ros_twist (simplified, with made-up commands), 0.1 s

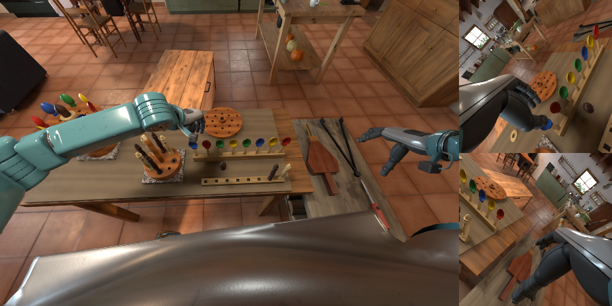R 295 -469 266, 0 0 -100, 100 0 0, 96, tips 15 -12 123, 21 106 124, 4 106 125. L 465 60 235, 0 1 -100, -89 46 0, 27, tips 15 -26 124, 21 -68 125, 4 -68 125. Base. Camera 103 -8 682, 52 -7 -85, -13 -99 0

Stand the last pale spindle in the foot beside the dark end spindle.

right_twist: {linear: {x: 0.000, y: 0.000, z: 0.000}, angular: {x: 0.00, y: 0.00, z: 0.00}}
right_gripper: {position: 0.096}
right_thumb: {thumb_x: 0.000, thumb_y: 0.000, thumb_z: 0.000}
right_index: {index_x: 0.000, index_y: 0.000, index_z: 0.000}
right_middle: {middle_x: 0.000, middle_y: 0.000, middle_z: 0.000}
left_twist: {linear: {x: -0.080, y: -0.220, z: 0.001}, angular: {x: 0.01, y: 0.01, z: -0.38}}
left_gripper: {position: 0.028}
left_thumb: {thumb_x: 0.000, thumb_y: 0.000, thumb_z: 0.000}
left_index: {index_x: 0.000, index_y: 0.000, index_z: 0.000}
left_middle: {middle_x: 0.000, middle_y: 0.000, middle_z: 0.000}
cmd_vel: {linear: {x: 0.000, y: 0.000}, angular: {z: 0.00}}
